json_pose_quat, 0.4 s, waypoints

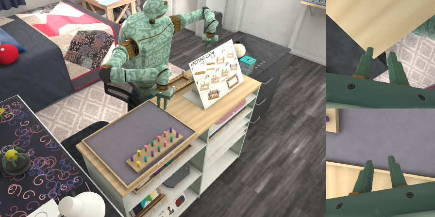R 475 -351 91, 4 -13 -99, -96 -27 0, 28. L 358 331 102, -1 0 -100, -86 -50 0, 28. Base. Camera 1181 -1168 1050, -48 56 -67, 77 64 -2
{"right": {"position": [0.475, -0.351, 0.091], "rotation": [0.041, 0.794, -0.604, 0.056], "gripper": 0.028}, "left": {"position": [0.358, 0.331, 0.102], "rotation": [0.000, -0.867, 0.498, 0.003], "gripper": 0.028}, "base": [0.000, 0.000, 0.000]}

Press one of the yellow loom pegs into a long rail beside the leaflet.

{"right": {"position": [0.482, -0.368, 0.091], "rotation": [0.046, 0.801, -0.593, 0.064]}, "left": {"position": [0.358, 0.331, 0.101]}}
